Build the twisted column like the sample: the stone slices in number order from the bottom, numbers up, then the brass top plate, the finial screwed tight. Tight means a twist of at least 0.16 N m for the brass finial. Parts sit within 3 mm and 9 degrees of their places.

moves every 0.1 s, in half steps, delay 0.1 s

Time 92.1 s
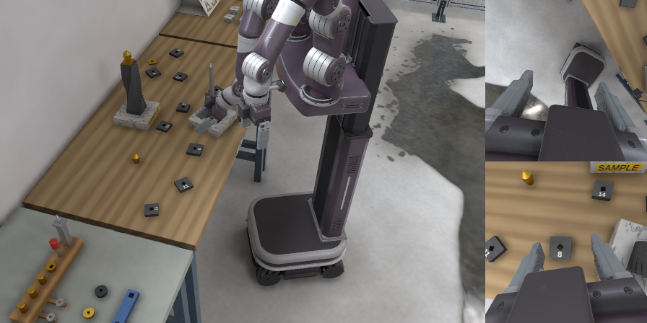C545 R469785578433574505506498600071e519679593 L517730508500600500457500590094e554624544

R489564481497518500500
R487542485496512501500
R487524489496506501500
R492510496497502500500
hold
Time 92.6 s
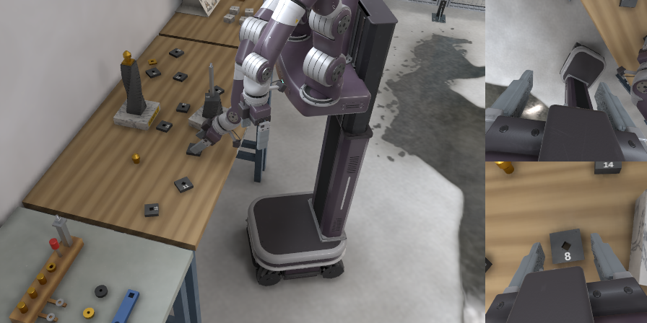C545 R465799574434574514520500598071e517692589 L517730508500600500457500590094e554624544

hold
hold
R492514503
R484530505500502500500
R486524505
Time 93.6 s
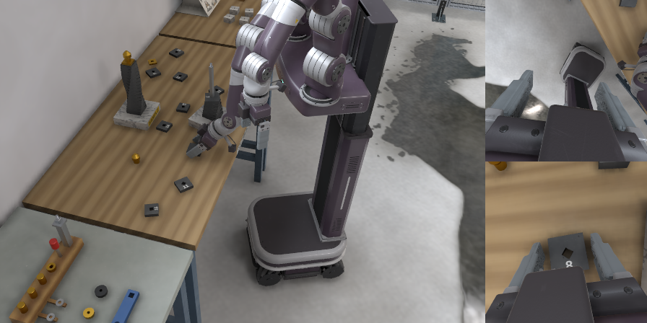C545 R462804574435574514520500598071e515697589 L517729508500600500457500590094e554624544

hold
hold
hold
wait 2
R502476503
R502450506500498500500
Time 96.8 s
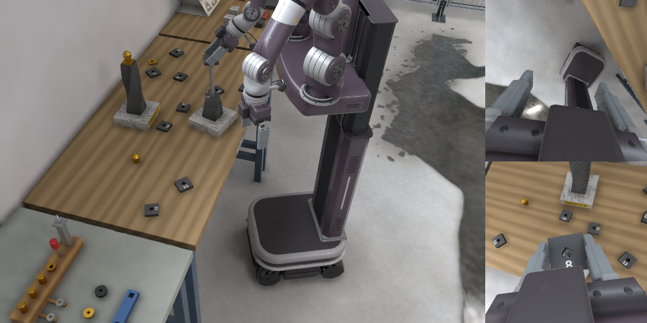C545 R477734615434574490486500599052e540629640 L517729508500600500457500590094e554624544

R500520503501500502500
R501524502
R503532500e471520477
R503546500e459528468
R500586503e435560451 Le501500502
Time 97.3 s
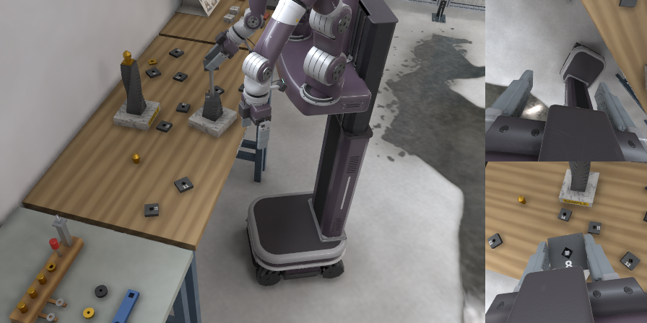C545 R477742615433573491486500599053e533634634 L518729509500600500457500590094e554624544

R500610503
R501614502
R501604502
R501572502
R501542502499500498517
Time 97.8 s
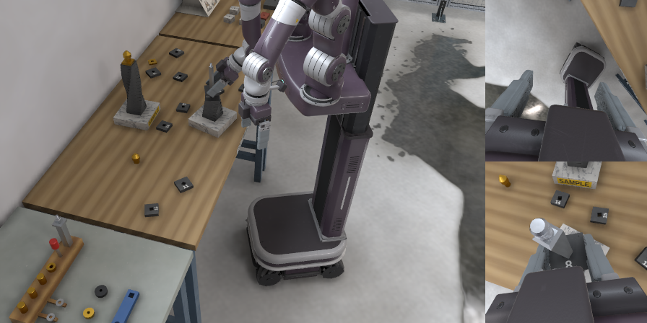C545 R477770615433574491486499599052e516658621 L517729508500600500457500590094e554624544

R501518502
hold
hold
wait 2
R518488504
R534474513498502501500
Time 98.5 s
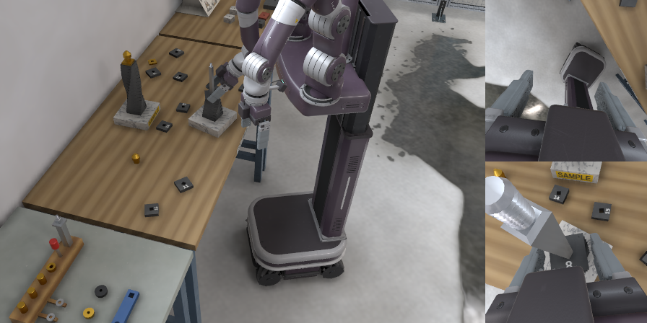C545 R478771615433574491486500599069e516659620 L517730508500600500457500590094e554624544

R543464543498514501500
R542460576500528500500
R522468605500540500500
R501482628500550500500
R492488636502554499500
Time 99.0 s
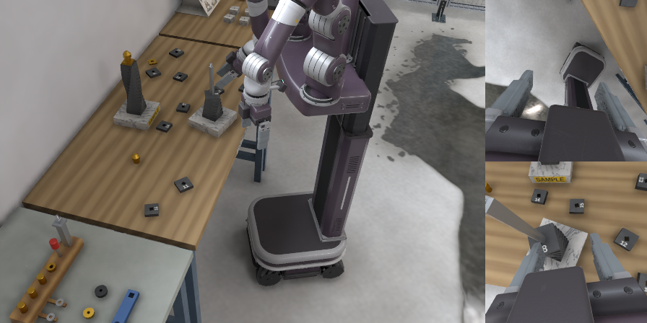C545 R486763634433574506510501600069e519651629 L518729508500600500457499590094e554624544

R490490636502556499500
R482494632501556502500
R472500629503554500500
R454512617503548500500
R438522602503542500500
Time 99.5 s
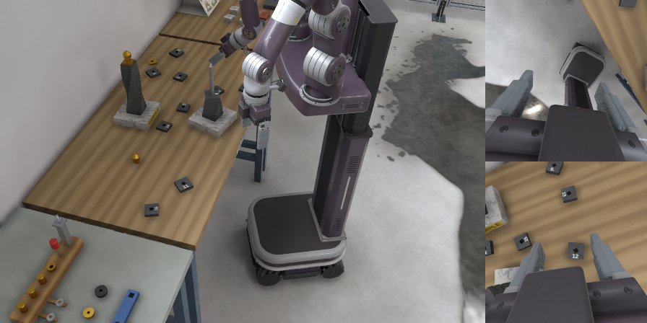C545 R479763669445574537556500583069e510651649 L517729509500600500457499590094e554624544

R421530585503536500500
R409536566500528500500
R401542547500520500500
R397546535501514502500
R397548525501510502500
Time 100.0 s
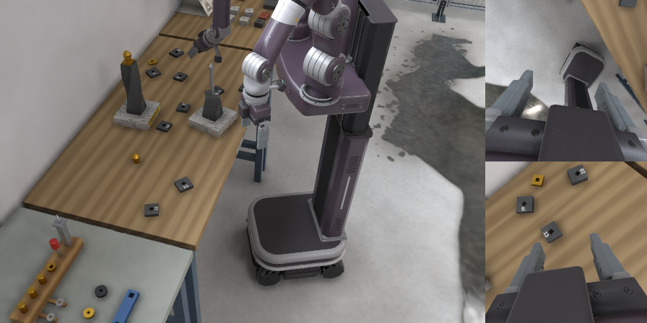C545 R455773688457574551576500565069e494664657 L517729509500600500457500590094e554624544

R395550519500508500500
R393550516498506501500
R393550516500506503500
R400550515500504503500
R410548516500504503500
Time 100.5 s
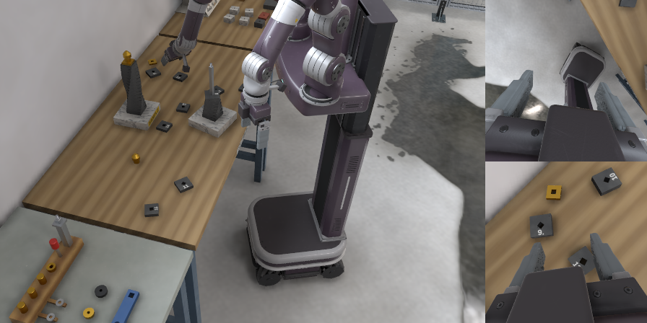C545 R425788693462574555581499558069e480687659 L517729509500600500457500590094e554624544

R428542517
R448538518500502503500
R466528515
R481518511
hold
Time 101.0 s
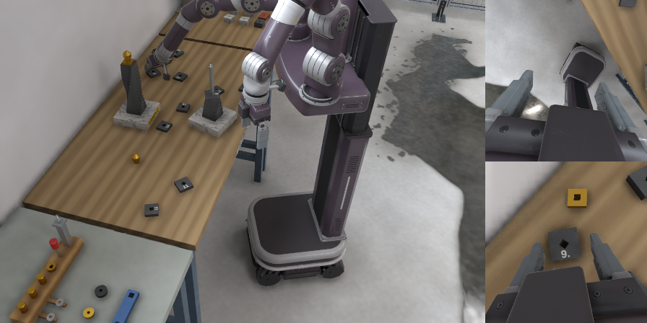C545 R409799698463574556583500556069e477704660 L517729509500600500457500590094e554624544

R498500501
hold
R502498499500500500500
hold
hold
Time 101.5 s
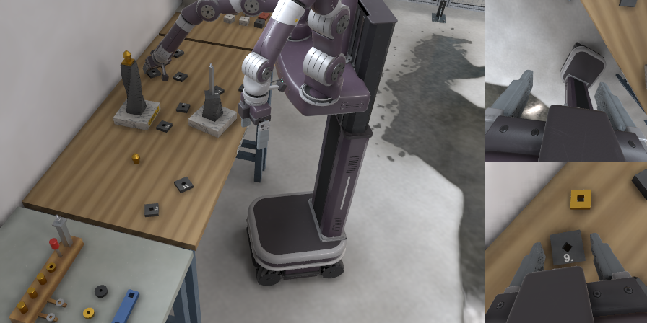C545 R409799697462574556583500556069e477705660 L517729509500600500457500590094e554624544

R497516510
R492530516
R494524512
R498510504
R501502502
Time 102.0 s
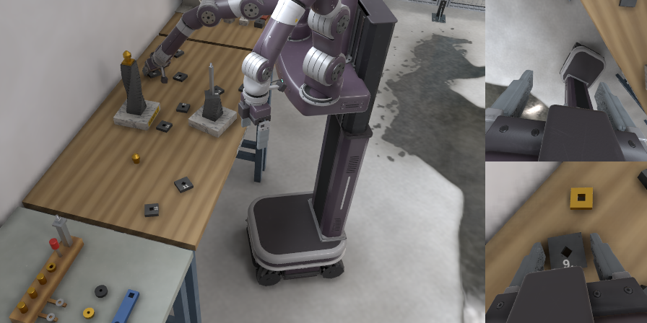C545 R407804700463574556583500556069e478712662 L517729509500600500457500590094e554624544

hold
hold
R502498499500502500473
hold
hold
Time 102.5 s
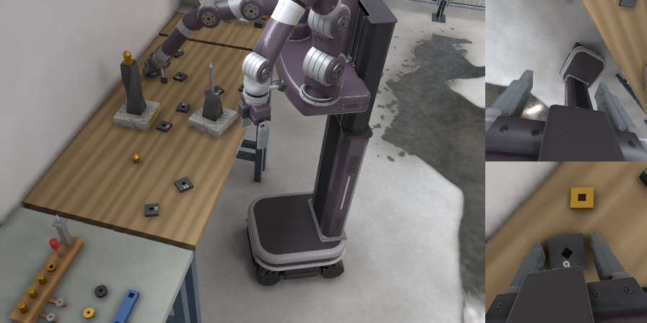C545 R407805700463574556583500555052e478713661 L517729509500600500457500590094e554624544

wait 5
R504498499
hold
hold
hold
R503478500
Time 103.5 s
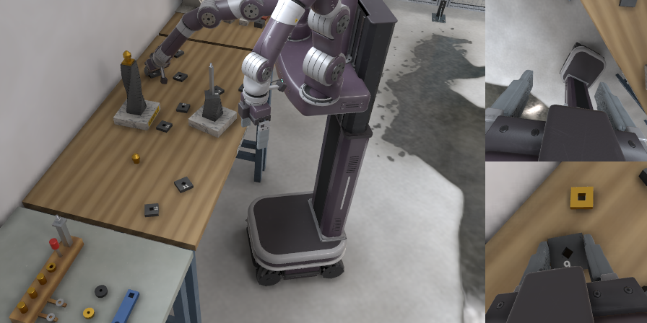C545 R407805700463574556583500555051e478712661 L517729509500600500457500590094e554624544

R506454495500502500500
R526430474500512500500
R547416449500522500500
R561414431500528500500
R568420424499532498500
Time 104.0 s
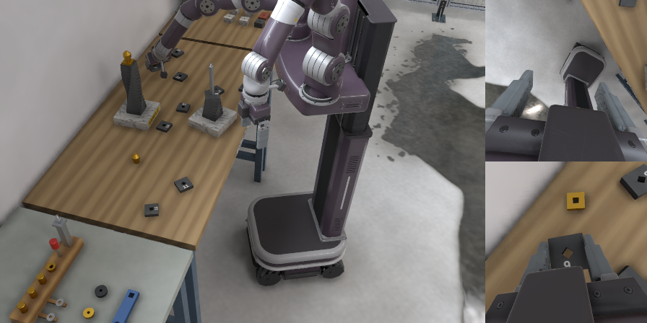C545 R414789692468574559589501546051e478690654 L517729509500600500457500590094e554624544

R570424422500532497500
R568426424500528497500
R568424424500524497500
R570422422499518498500
R570422422499512498500
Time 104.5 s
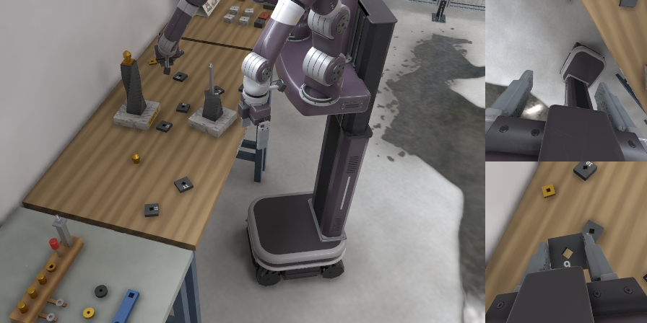C545 R432768670483574565597501524051e485668638 L517729509500600500457500590094e554624544

R569422425500510497500
R568422426
R566424428
R569422428500500500500
R569422428500498500500
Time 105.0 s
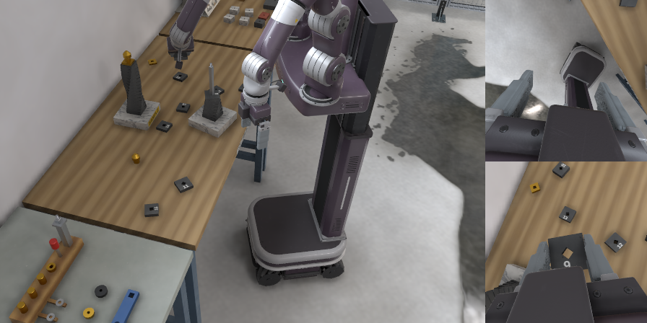C545 R450747650486574566598501520051e502649628 L517730508500600500457500590094e554624544

R569422428
R569426428500498497500
R570444427
R569466428499498498500
R560496437
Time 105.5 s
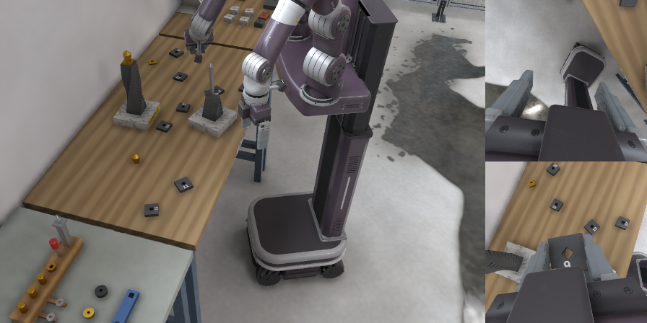C545 R469729629484574566597501523051e519638621 L517729508500600500457500590094e554624544

R548518450
R534522465499500498500
R522516479
R511506492
R504500499
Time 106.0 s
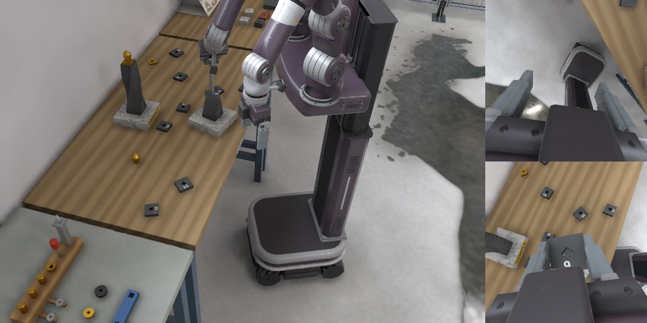C545 R479733618484574565597500524051e521640615 L517730508500600500457500590094e554624544

hold
hold
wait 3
R501498504
hold
hold
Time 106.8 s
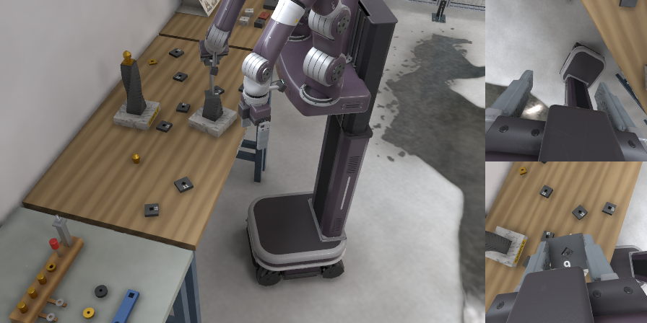C545 R479733618484574565597500524051e521640615 L517730508500600500457500590094e554624544

hold
R502506503
R504514505503502500500
R502520503
R501524502500500500500
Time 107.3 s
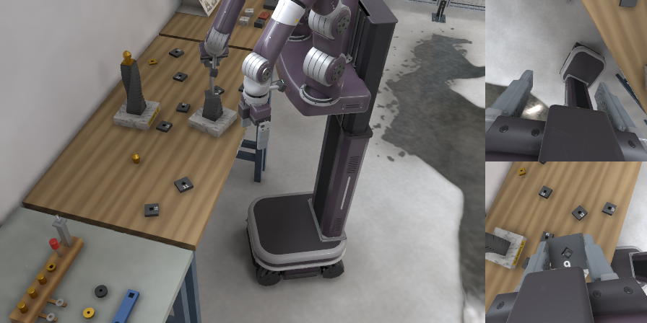C545 R479736618485573566597500523051e520642614 L517730508500600500457500590094e554624544

R502528503
R502538503
R502570503
R501600502
R501606502
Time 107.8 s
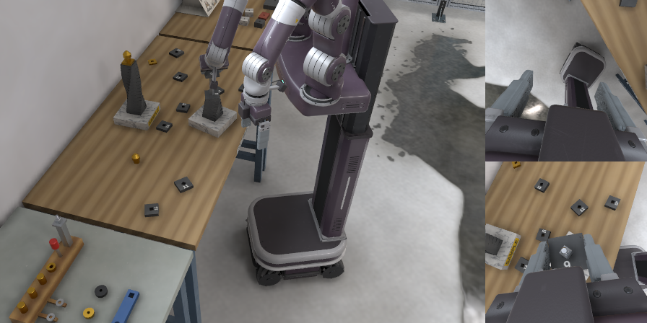C545 R479753618485573567597500522051e514652607 L517729508500600500457500590094e554624544

R502594503
R502568503
R502540503497498500517
R502516503
R502504503498500501500
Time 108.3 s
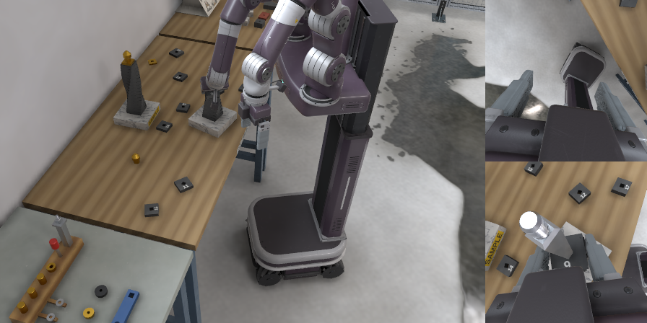C545 R479769619485574566597499523068e509664602 L517730508500600500457500590094e554624544

hold
hold
hold
R507486485
R508468474
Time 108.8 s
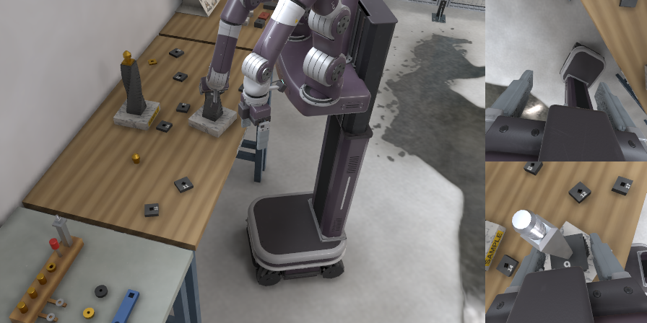C545 R479768617485574566597500523068e510664602 L517730508500600500457500590094e554624544

R502442489500496500500
R495420516500492500500
R486414552500490500500
R475418582500488500500
R472422597500488500500
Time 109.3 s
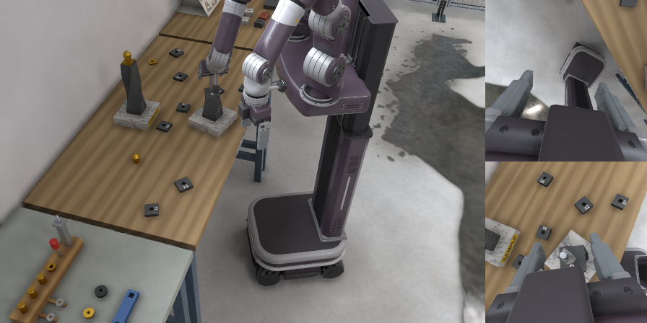C545 R476748625479574564595500531068e515646613 L517730508500600501457499590094e554624544

R471426600503488500500
R469440604503486500500
R466458611503486500500
R463482616503486500500
R461504617501484502500
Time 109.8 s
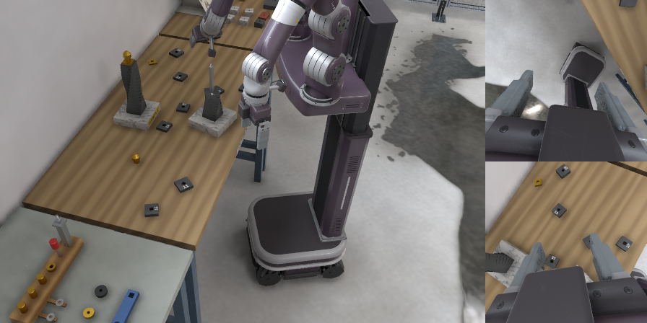C545 R465735657470574560590500544068e518634635 L517729508500600501457499590094e554624544

R460524615501482502500
R461538610501484502500
R463550603501484502500
R465560599501484502500
R468568595500486500500
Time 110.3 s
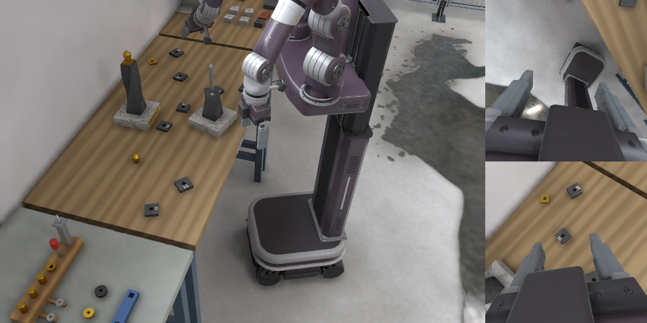C545 R455747683462574555583500556068e508642652 L517729509500600500457500590094e554624544

R466574593500486500500
R467578591501486502500
R469580587501486502500
R469580587501486502500
R471580585500486503500
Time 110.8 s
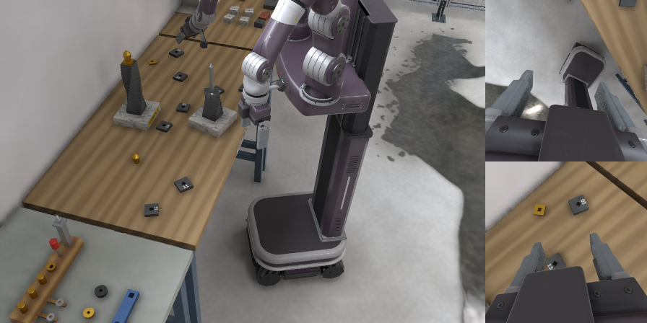C545 R445769708456574550575499566068e496662671 L517729509500600500457500590094e554624544

R471578585498486501500
R471578585500486500500
R469576584501486502500
R471572576500486503500
R475562560500488500500
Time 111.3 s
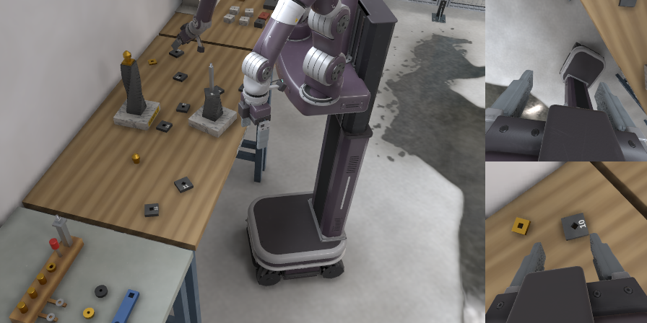C545 R435790731450574544566500575068e493686689 L517729509500600500457500590094e554624544

R480548547500492500500
R483534532501494502500
R491522519501496502500
R497510507
hold
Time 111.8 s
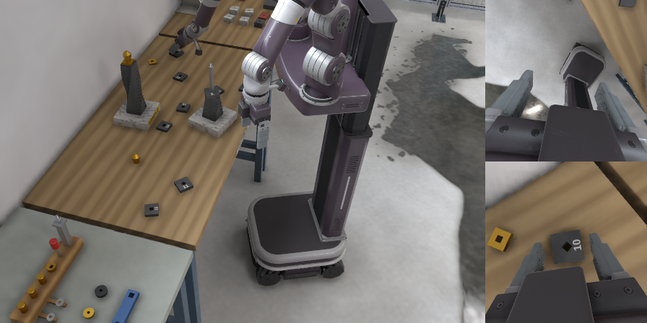C545 R431799739448574541562500579068e494698694 L517729509500600500457500590094e554624544

hold
R502498499
hold
R502498499
R502498496
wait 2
